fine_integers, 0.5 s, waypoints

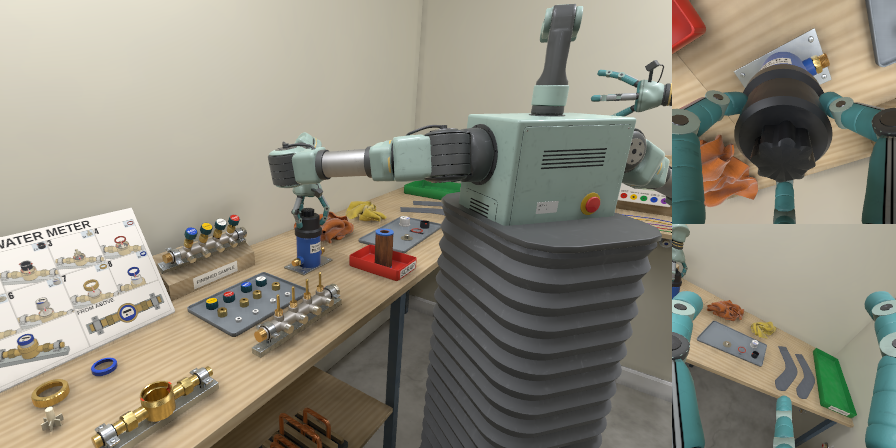R 304 -420 543, 76 65 -7, 65 -76 -1, 142, tips 0 -82 147, 71 41 147, -71 41 147. L 523 418 157, 0 0 -100, -66 75 0, 70, tips 0 42 146, 36 -22 146, -39 -21 146. Base. Camera -705 642 575, 92 -24 -33, -25 -97 0
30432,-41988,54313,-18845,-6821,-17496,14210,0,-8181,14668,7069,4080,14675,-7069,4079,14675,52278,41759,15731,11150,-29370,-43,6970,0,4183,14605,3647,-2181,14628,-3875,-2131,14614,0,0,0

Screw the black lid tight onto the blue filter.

30446,-41971,54314,-18839,-6827,-17502,14210,0,-8180,14669,7068,4079,14675,-7068,4079,14675,52303,41833,15773,-8062,-30367,-43,5470,0,2364,14192,1348,-764,13925,-1242,-937,13910,22,8,-3
